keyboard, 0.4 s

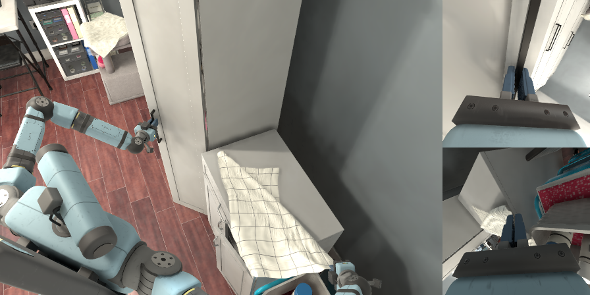R 387 1172 357, -3 81 59, 4 59 -81, 2. L -339 1179 1059, 34 15 93, -94 0 35, 10. Camera 2162, -1 79 61, 100 1 0

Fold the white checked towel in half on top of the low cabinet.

R> x2 L> d29 w58 e14 x5
